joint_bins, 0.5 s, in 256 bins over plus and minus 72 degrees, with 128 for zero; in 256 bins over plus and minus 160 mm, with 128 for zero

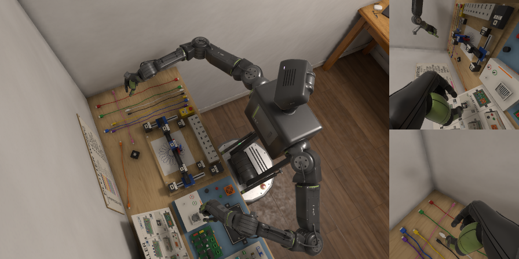R joints 66 67 -60 83 53 -72 104, 584 -502 174, 43 30 -85, 24 -95 -21, 10, tips 15 29 124, 15 65 125, 6 44 75, -10 40 66, -21 39 60. L joints 44 62 -29 116 86 -62 -64, 498 227 235, 66 0 -75, 0 100 0, 10, tips 15 -29 124, 15 -64 125, 6 -43 74, -10 -40 66, -22 -39 60. Torso joints 466. Base. Camera 609 286 1424, -19 -33 -92, -91 42 3

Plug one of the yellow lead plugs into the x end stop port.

141 100 110 110 98 119 162 26 128 128 128 128 128 128 128 128 128 128 128 128 128 128 128 128 128 128 128 128 128 128 28 128 128 128 128 128 128 128 128 128 128 128 128 128 128 128 128 128 128 128
